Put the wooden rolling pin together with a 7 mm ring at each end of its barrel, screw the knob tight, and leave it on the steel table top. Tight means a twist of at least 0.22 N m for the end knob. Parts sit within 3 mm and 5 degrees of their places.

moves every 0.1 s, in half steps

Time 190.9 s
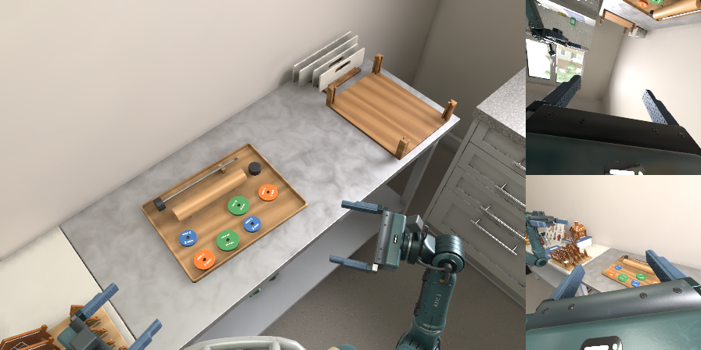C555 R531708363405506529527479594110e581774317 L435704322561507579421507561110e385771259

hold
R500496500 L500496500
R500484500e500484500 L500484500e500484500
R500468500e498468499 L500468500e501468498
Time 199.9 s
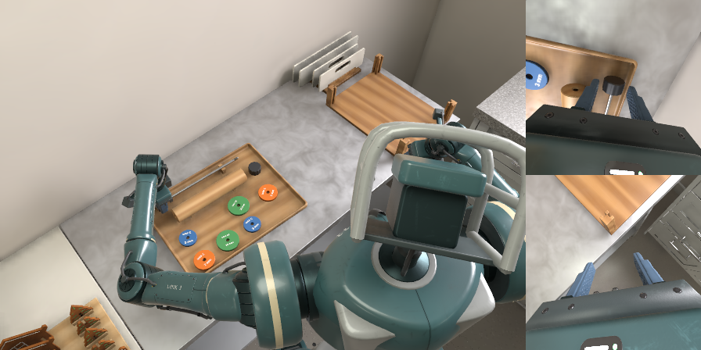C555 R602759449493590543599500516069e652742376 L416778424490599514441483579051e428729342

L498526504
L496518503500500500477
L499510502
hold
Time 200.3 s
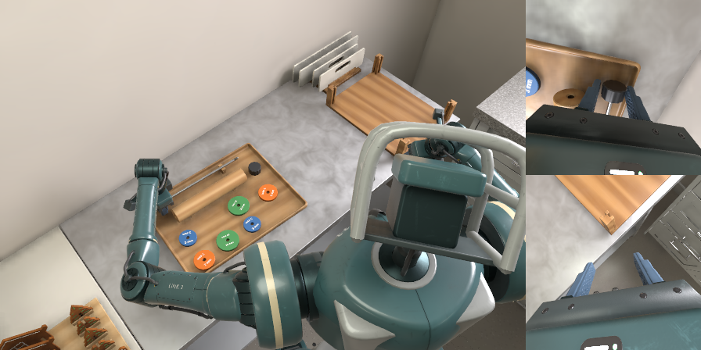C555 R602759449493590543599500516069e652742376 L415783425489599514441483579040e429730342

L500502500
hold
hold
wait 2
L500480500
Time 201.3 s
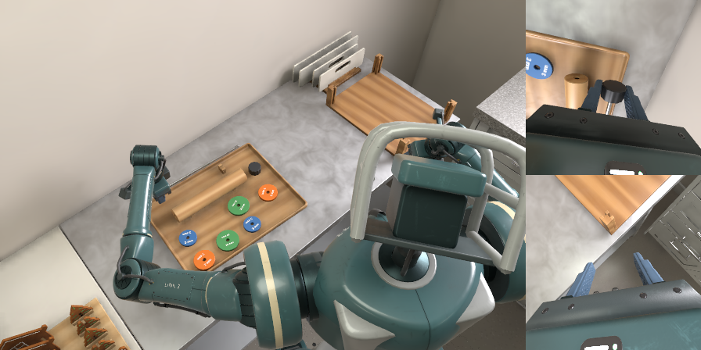C555 R602759449493590543599500516069e652742376 L417766426490598518443479579039e427726342

L562428559544516502500e500508487
L579440573553522503500
L585448576557524503500
L586450577557524503500
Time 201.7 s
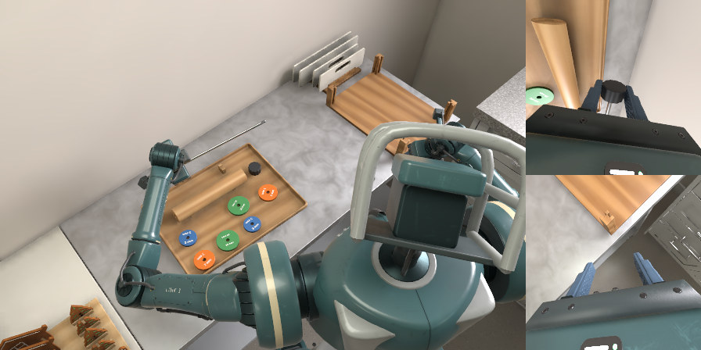C555 R602759449493590543599500516069e652742376 L434754442494583555456448573039e427729340

L586450574557524503500
L586450574557524503500
L586448572559524504500
L589446571558524505500e539546516
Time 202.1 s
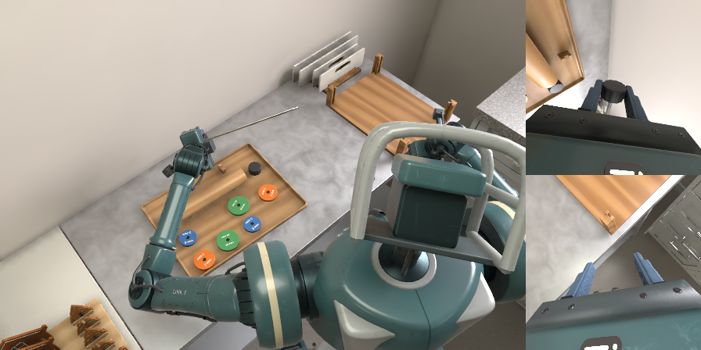C555 R602759449493590543599500516069e652742376 L453742457505552585469420551039e432736340

L588446569556524504500e546546524
L586448565555524504500
L581450560553522503500
L564462547542518502500
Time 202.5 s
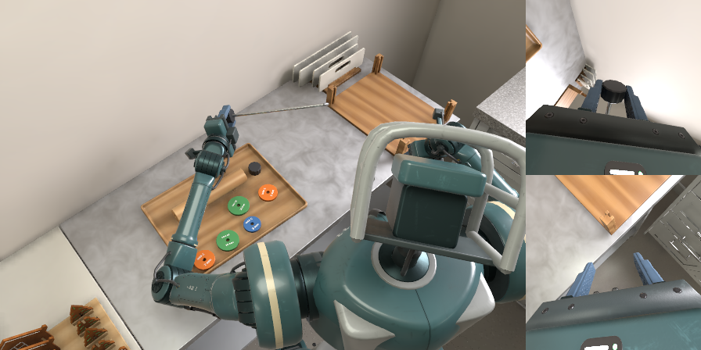C555 R602759449493590543599500516069e652742376 L471731470519516597477405520039e442744347

L543474529529512501500
L522486514515506501500
hold
hold
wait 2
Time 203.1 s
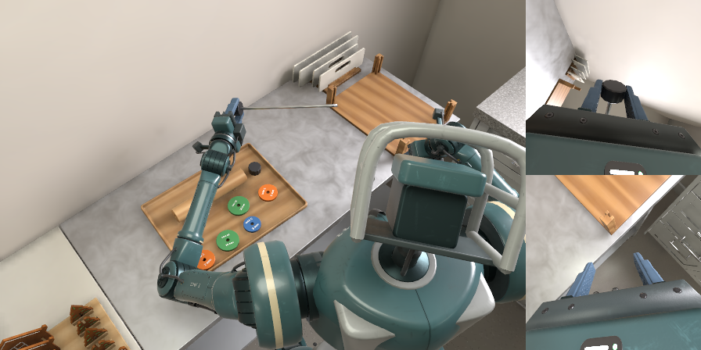C555 R602759449493590543599500516069e652742376 L476729473523507597478403512039e444745349

B500500501
B499502507
B498506518
B497509531
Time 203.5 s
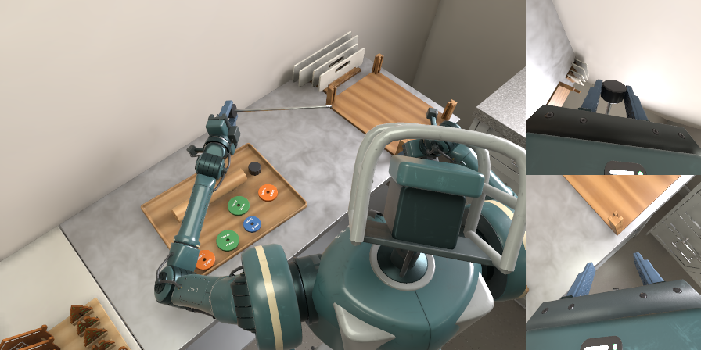C555 R596759450492590543598500520069e650742378 L469729470519507598478403511039e443745346

B496513544
B494516555
B493518563
L498498499501500498500 B492520570
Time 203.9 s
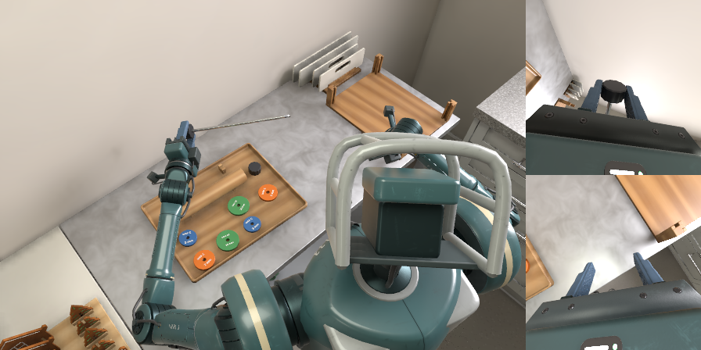C555 R567759451485590541593500536069e634742389 L438729449503507600476403507039e434745325

R500498500 B492521575
B492521576
B492521575
B492521572
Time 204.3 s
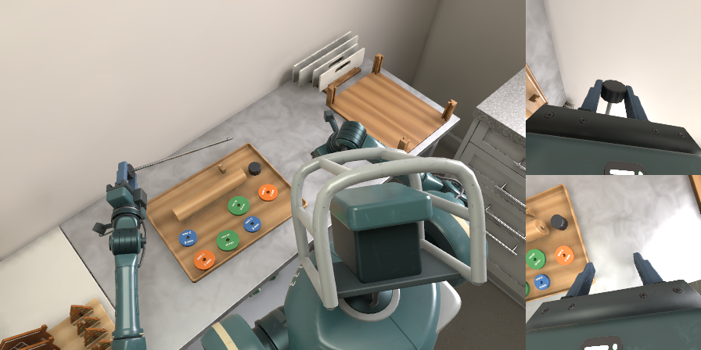C555 R528759446476590536583500556069e608742400 L403729415480507598475403502039e427745294

B492519567
B493517559
B495514550
B496511538
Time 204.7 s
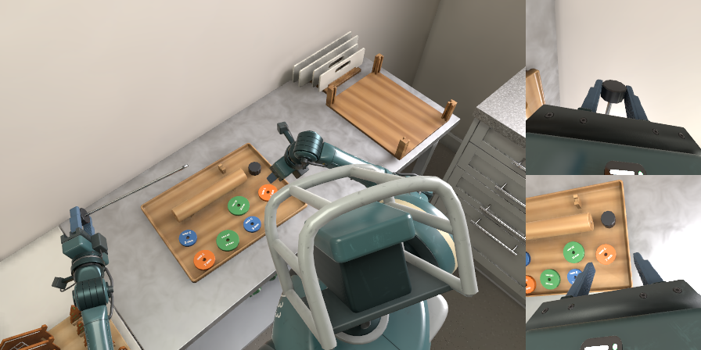C555 R501759436470590532572499569069e586742405 L383729384464507593475403497039e428745267

B497507526
B499504513
hold
hold
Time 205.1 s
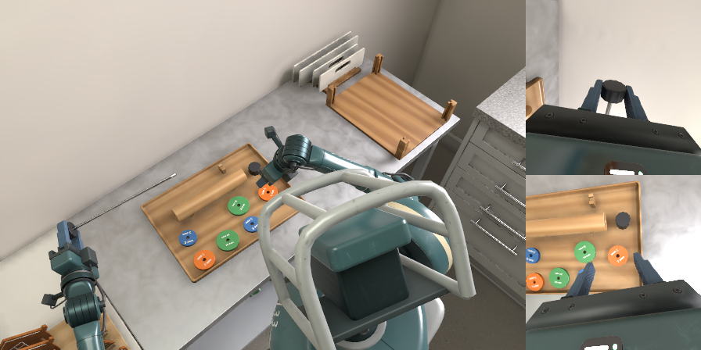C555 R496759434469590531570500572069e579742405 L379729378461507592475403497039e428745260

hold
hold
hold
hold
R497520505
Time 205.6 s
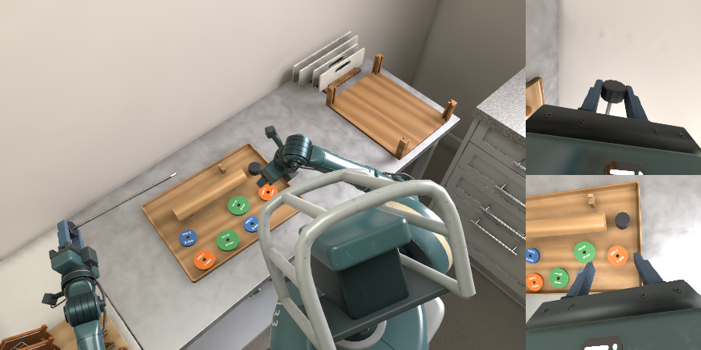C555 R496759434469590531570500572069e580742405 L380729378461507592475403496039e428745260

R494542508
R492556511
R492560511
R491560513500502500500
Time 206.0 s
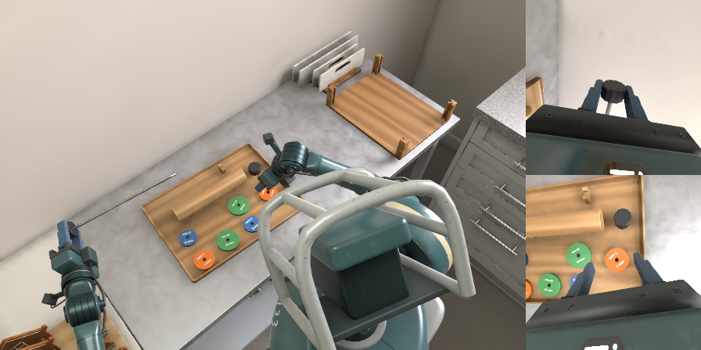C555 R494769436469590531570499572069e580745403 L380729378461507592475403497039e428745260

R492560511
R495552509
R498542504
R499530502
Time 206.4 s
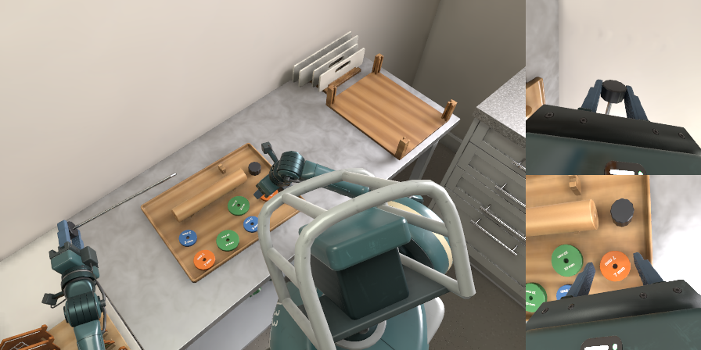C555 R493781438470590531570499571069e580747400 L380729378461507592475403497039e428745260

R500520500499500502477
R500512500
hold
R500502500
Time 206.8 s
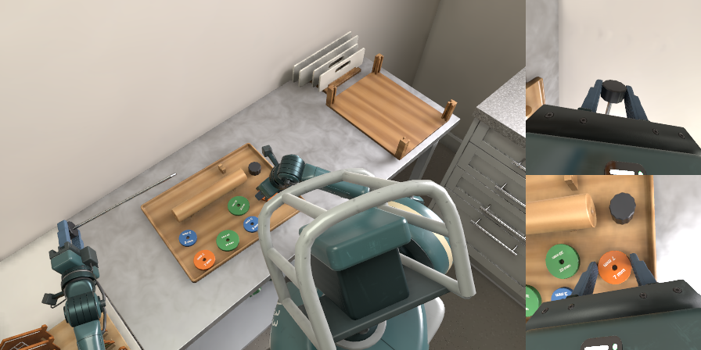C555 R493784438469590531570500571057e581748399 L380729378461507592475403496039e428745260

hold
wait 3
R501482498
R499460497502498501500
R490432497503492506500e499490511
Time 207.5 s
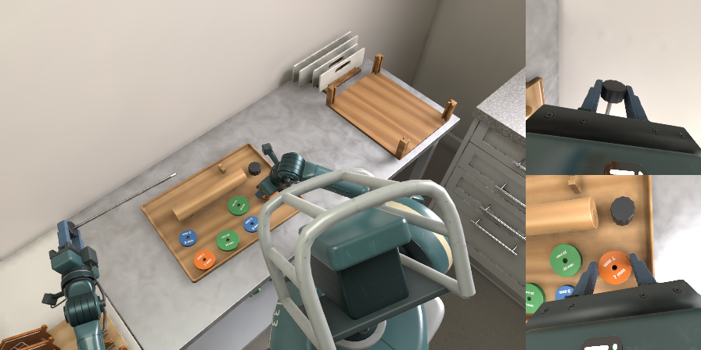C555 R493780438468590531570500571057e581747400 L380729378461507592475403497039e428745260

R480418492505486516500
R465424484509476527500
R455440479513466536500
R449446476515460541500
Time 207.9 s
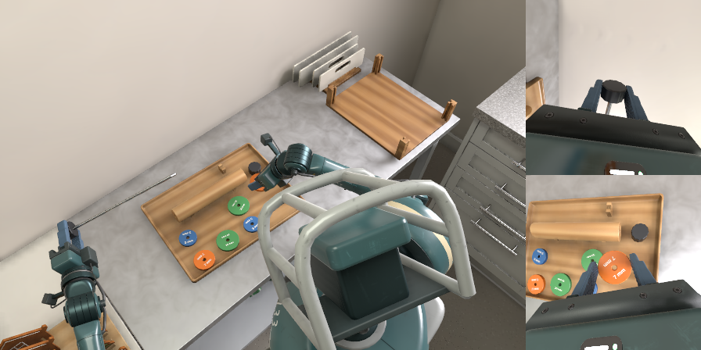C555 R486764435448580529556507583057e584745401 L380729378461507592475403496039e428745260

R450446474515460544500
R451444472515460544500
R452442471515460541500
R452442471515460541500
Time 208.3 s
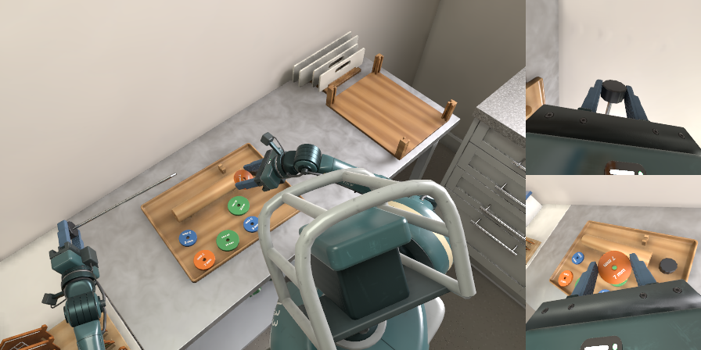C555 R475752429419556517526509596057e589744400 L380729378461507592475403496039e428745260

R454444472514460543500
R455444470514460543500
R456442468515462541500e475512500
R457442466515462541500e455528492
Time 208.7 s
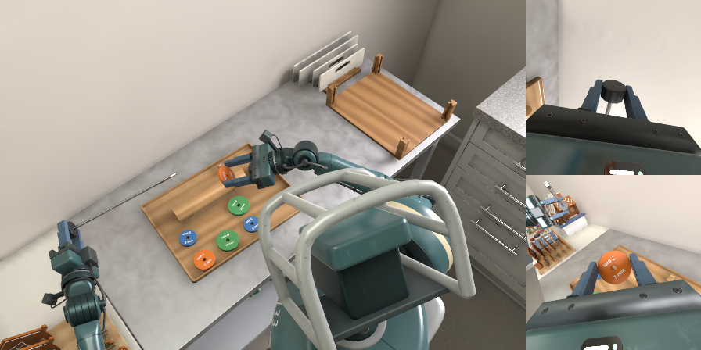C555 R465740422404528495495502600057e587744401 L380729378461507592475403497039e428745260

R457442466516460542500
R459442465515460544500
R461442466515460544500
R461444466515462541500
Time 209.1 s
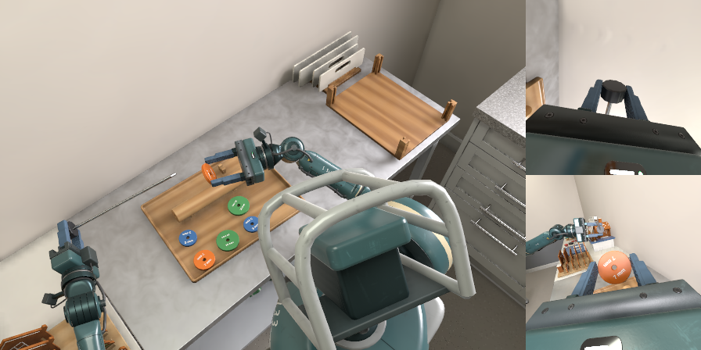C555 R456728415405499468469485594057e571751398 L380729378461507592475403497039e428745260

R465448468514464539500
R475460474511472531500
R484472483508482520500
R493486492504492509500
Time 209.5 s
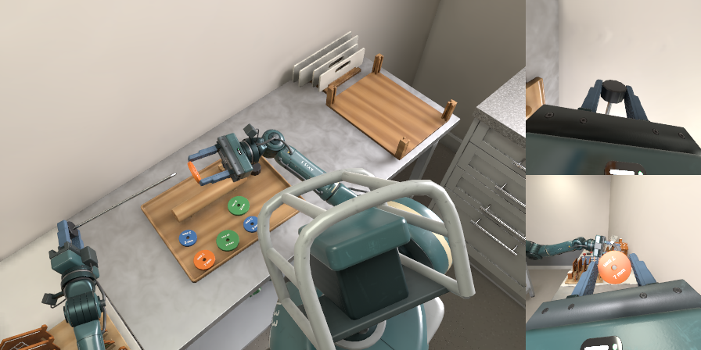C555 R450719410416483448455469584057e555752397 L380729378461507592475403496039e428745260

hold
hold
R497480492500498500500
R492460485
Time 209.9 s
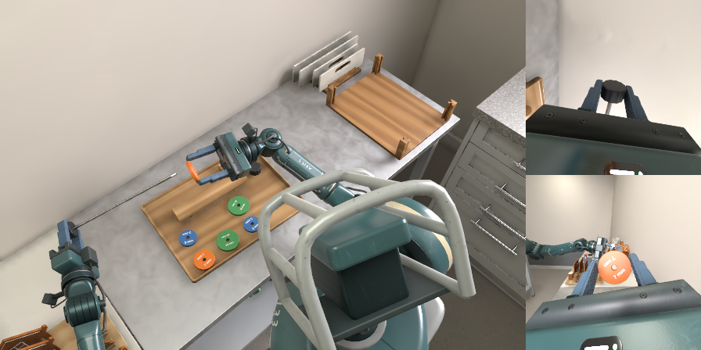C555 R450717409417482447454468583057e554752398 L380729378461507592475403497039e428745260

R490454481
R489462483
R486478488
R487492491
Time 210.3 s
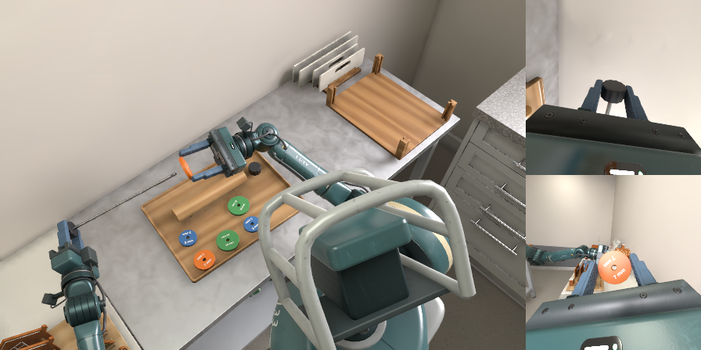C555 R447709406417482447454468583057e552749400 L380729378461507592475403496039e428745260

R486502493
R486504493
R486504493
R483504493
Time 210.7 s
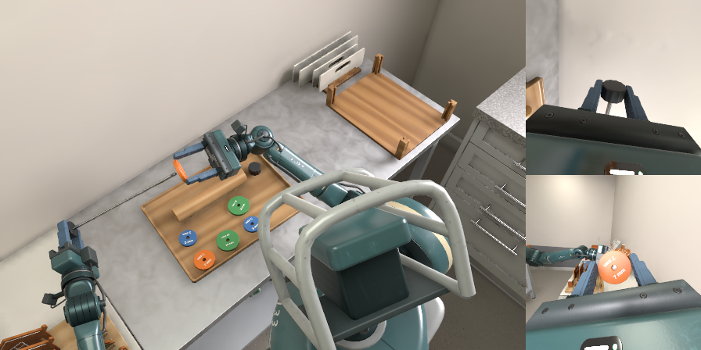C555 R444710404417482447454468583057e550750399 L380729378461507592475403496039e428745260

R478506491
R471508487
R467510485
R467508485
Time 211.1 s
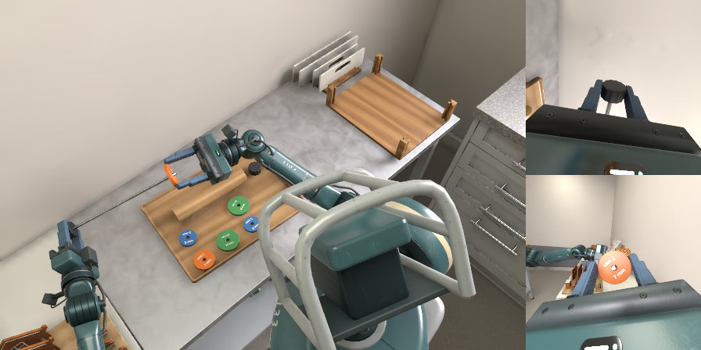C555 R438711401417482447454468583057e545750398 L380729378461507592475403497039e428745260

R479506489
hold
hold
hold
hold
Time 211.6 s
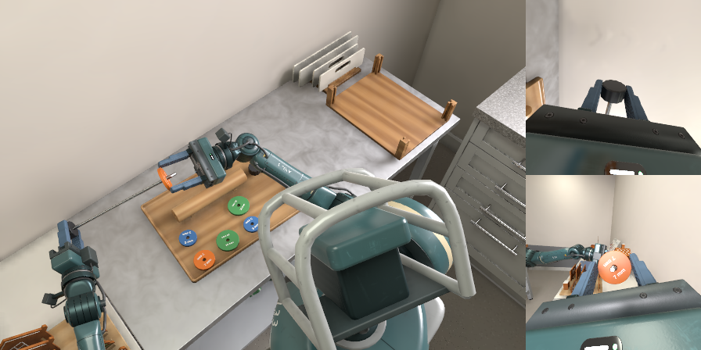C555 R435712400417482447454468583057e543749397 L380729378461507592475403497039e428745260

R500500500500500500512
hold
hold
hold
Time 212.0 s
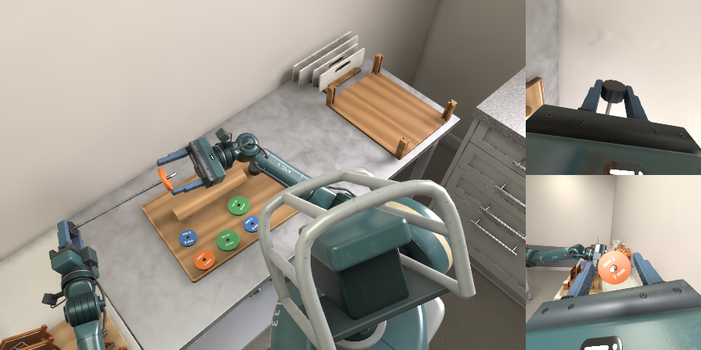C555 R435712400417482447454468583069e543749397 L380729378461507592475403497039e428745260

R504500502
R518508514
R537522528
R553544546505502491500
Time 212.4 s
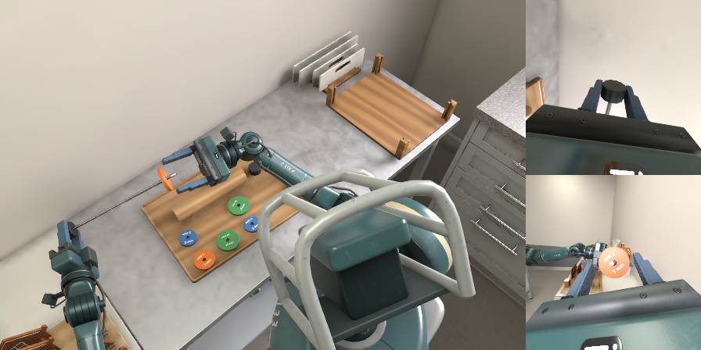C555 R439714403417482447454468583069e546750398 L379729378461507592475403497039e428745260

R556562556510504480500
R539574552517506468500
R515582540520506456487e532472535
R504582531524506449500
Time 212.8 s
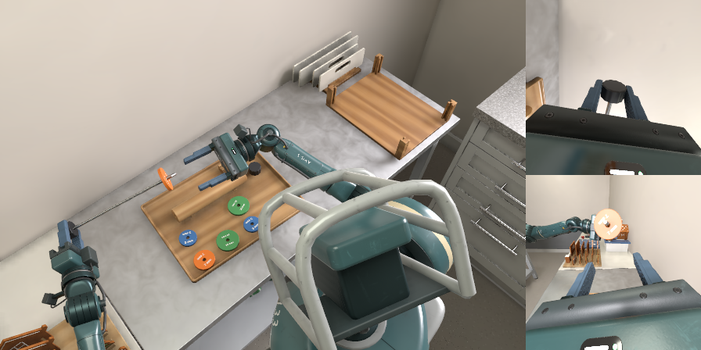C555 R448729414414507449450470581064e557747404 L380729378461507592475403497039e428745260

R502580530525508448500
R504578531525508448500
R504578531525508448500
R504576531524508449500
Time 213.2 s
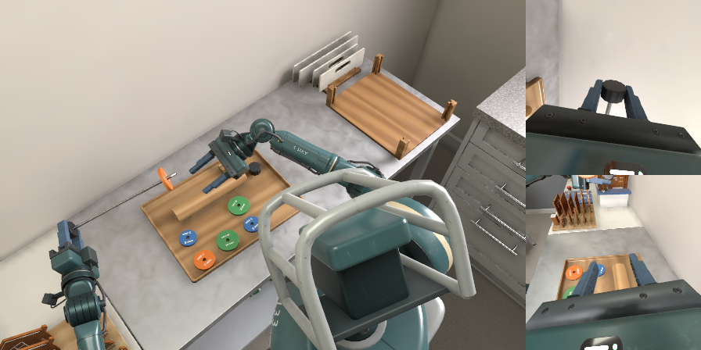C555 R448747420422548459444476579056e557738412 L380729378461507592475403497039e428745260

R506576532524508449500
R508574533523506451500
R508566529521506455500
R507548522518506465500
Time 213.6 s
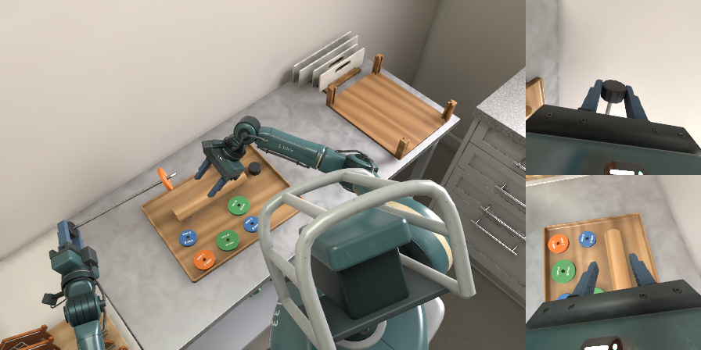C555 R450762427443578473441484579056e550731415 L380729378461507592475403497039e428745260

R503532515513504475500
R503516508506502488500
hold
hold
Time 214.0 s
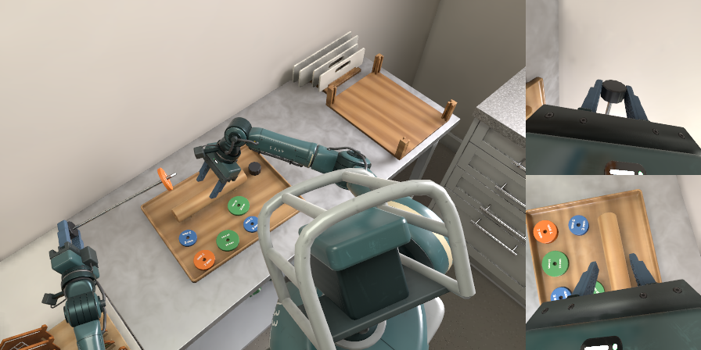C555 R450767429452585479440486579056e547729416 L380729378461507592475403497039e428745260

R491516495
R480534492
R475546487
R474546489
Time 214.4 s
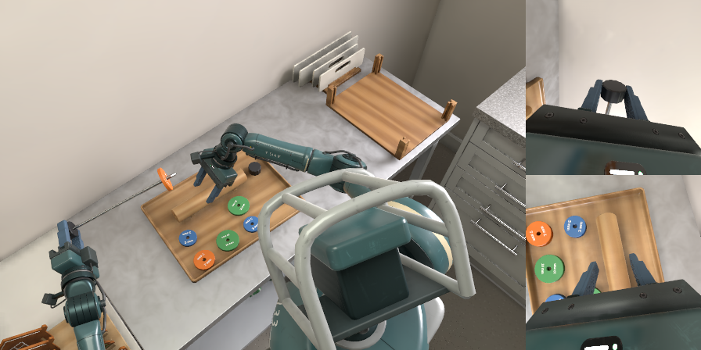C555 R447773428452585479440486579056e544731414 L379729378461507592475403497039e428745260

R478542491500498500500
R481532493
R486522493
R491516495500500500476
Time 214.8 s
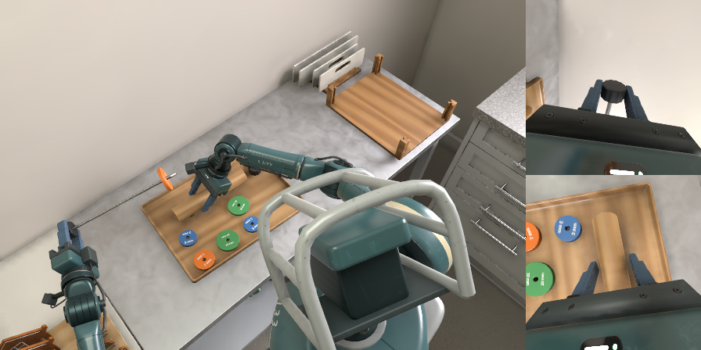C555 R443780426453585478440487579056e539733411 L380729378461507592475403497039e428745260

R496508498
R498504499
hold
hold
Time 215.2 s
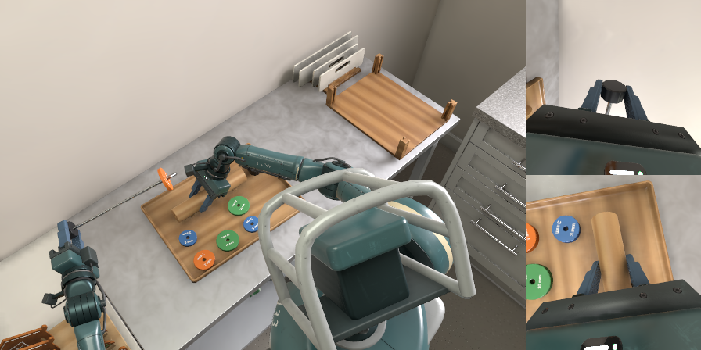C555 R442781426453585478440487579044e539733411 L380729378461507592475403497039e428745260

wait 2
R498480499
R500454500e506492505
R509418500504502500500
R522396496509506500500
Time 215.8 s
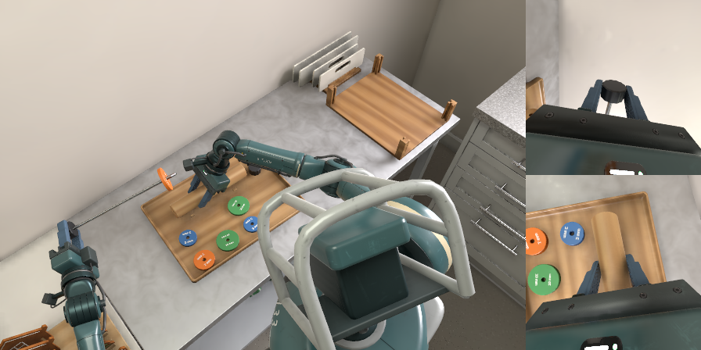C555 R443773425453585479440486579044e540731413 L379729378461507592475403497039e428745260

R539384493516508499500
R553384489520508497500
R557382487522508496500
R553380485523510499500
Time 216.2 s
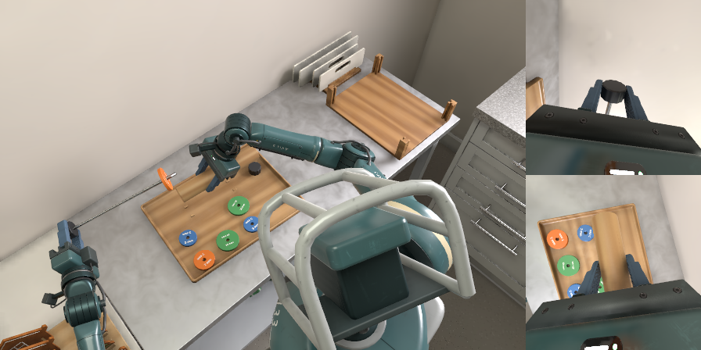C555 R453748423453588494445476580044e550723419 L380729378461507592475403497039e428745260

R548380482523510499500e512458520
R543378477524510497500
R535380476522510496500
R529386475522510498500e477432515
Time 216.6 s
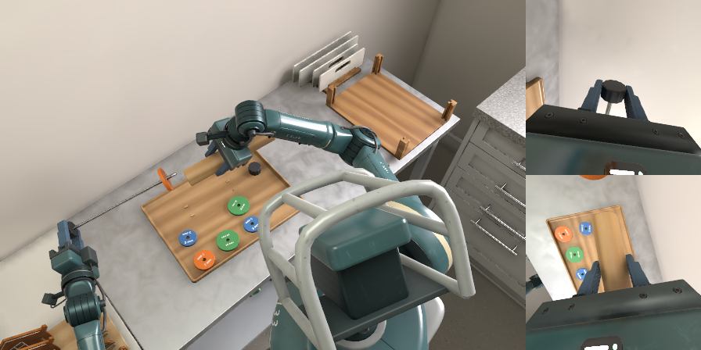C555 R462722419454588513451463579044e550713423 L380729378461507592475403497039e428745260

R520408479517506498500e484430514
R515436485513504498500e490440511
R508468493e499464506
hold
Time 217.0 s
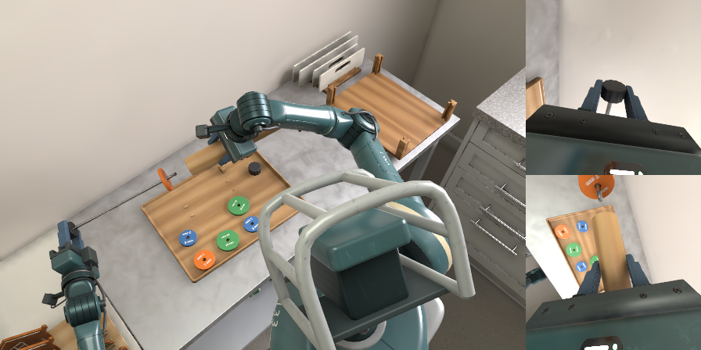C555 R465708415456587523453456577044e548701426 L380729378461507592475403497039e428745260

hold
hold
R489498494
R480498490503500499500e485488499
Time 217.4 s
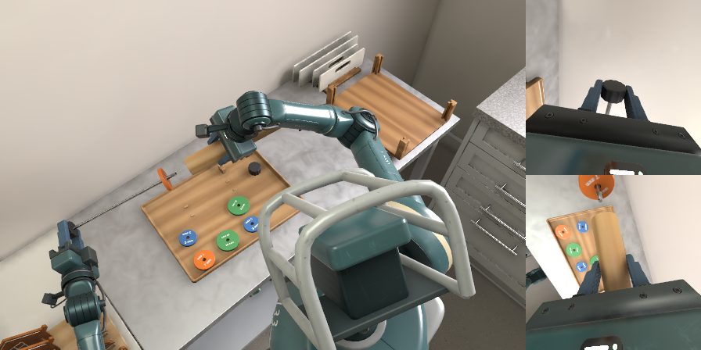C555 R464708415456587523453456577044e547701426 L380729378461507592475403497039e428745260

R479498489e487480500
R482498491e487484500
R485502490e488490498
R484502492e484496496
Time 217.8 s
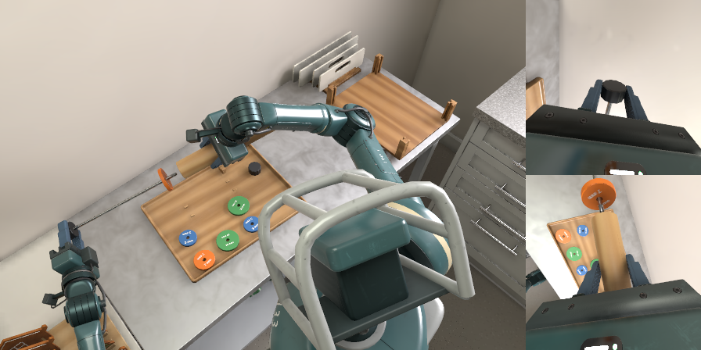C555 R460708413456587524453455576044e544698425 L380729378461507592475403497039e428745260

R486502493
R486506493
R479504489
R472506485
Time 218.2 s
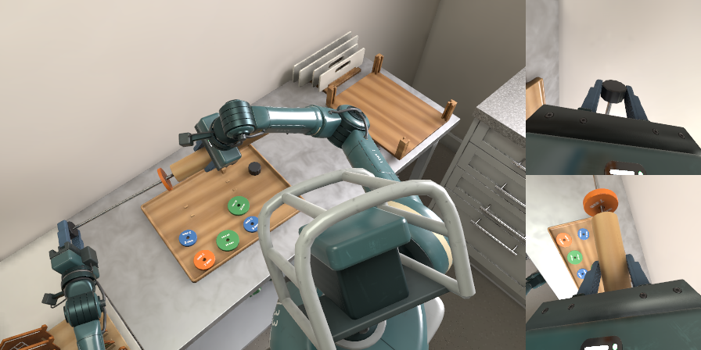C555 R456709411456587524453455576044e541698424 L380729378461507592475403497039e428745260

R464508483
R455510479
R439514470
R425518466
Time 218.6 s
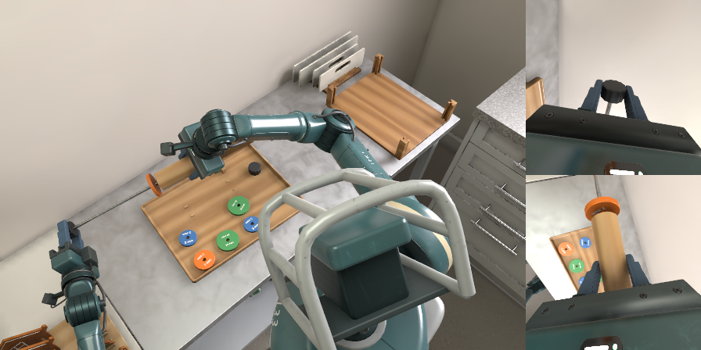C555 R446712406456587523453456576044e531698421 L380729378461507592475403497039e428745260

R418520462
R417520461
R417520461
R417520461
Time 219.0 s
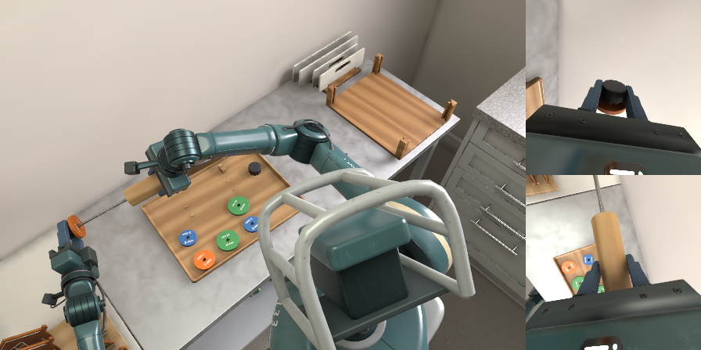C555 R428717398456587524453456576044e516698412 L379729378461507592475403496039e428745260

R417520461
R417520461
R420520463
R427518467
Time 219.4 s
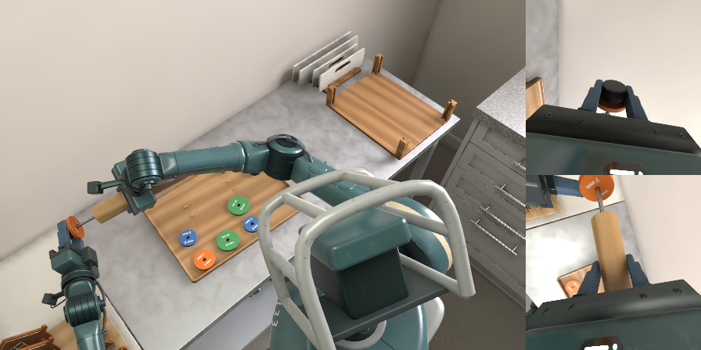C555 R410722390456587524453456576044e502696400 L379729378461507592475403497039e428745260

R448512475
R467506485
R478502491
R483502493
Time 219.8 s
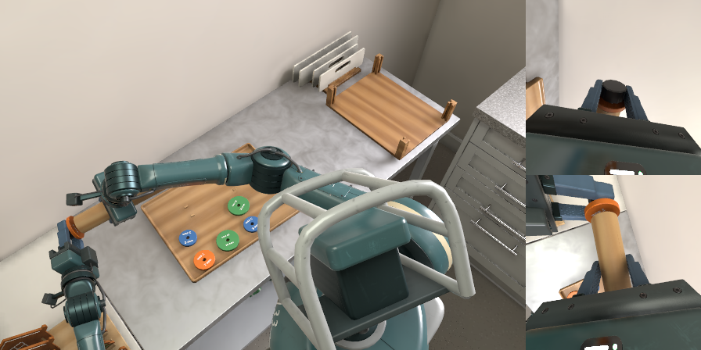C555 R401724386456587524453455576044e496695391 L380729378461507592475403497039e428745260

R491500495
hold
R500498500
hold
hold
